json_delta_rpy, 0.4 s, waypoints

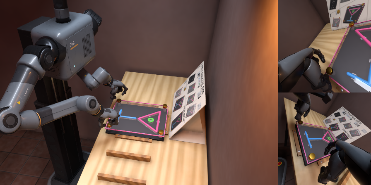R 308 -94 91, -1 1 -100, 65 76 0, 23, tips 17 19 108, 26 74 109, 6 44 75, -13 40 67. L 237 157 79, -1 -1 -100, -35 -94 1, 24, tips 18 -19 108, 26 -74 109, 6 -44 75, -13 -41 67. Base. Camera 798 -937 1006, -29 75 -59, 93 37 1

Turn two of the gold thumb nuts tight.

{"right": {"position": {"x": -19.7, "y": 34.8, "z": -12.2}, "rotation": {"roll": 0.0, "pitch": -0.2, "yaw": 17.5}, "grip": 0.25, "thumb": {"thumb_x": 0.0, "thumb_y": -0.7, "thumb_z": 0.3}, "index": {"index_x": -0.1, "index_y": 0.5, "index_z": 0.5}, "middle": {"middle_x": 0.0, "middle_y": 0.0, "middle_z": 0.1}, "ring": {"ring_x": 0.0, "ring_y": 0.0, "ring_z": 0.1}}, "left": {"position": {"x": 0.0, "y": -0.1, "z": 0.0}, "thumb": {"thumb_x": -0.1, "thumb_y": 0.3, "thumb_z": 0.1}, "index": {"index_x": 0.0, "index_y": 0.2, "index_z": 0.1}, "middle": {"middle_x": 0.0, "middle_y": -0.1, "middle_z": -0.4}, "ring": {"ring_x": 0.1, "ring_y": -0.1, "ring_z": 0.0}}}
